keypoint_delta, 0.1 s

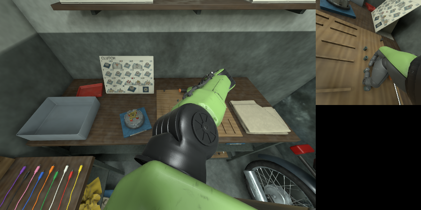R 260 652 565, 3 99 -10, -92 7 39, 10, tips 17 29 106, 17 65 108, 6 43 74, -10 40 66. Base. Head -66 52. Camera 675, 0 79 61, 100 0 0

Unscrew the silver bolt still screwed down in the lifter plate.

R500493500496501502504500499t500500500i500500500m500500499r500500500 B500500500
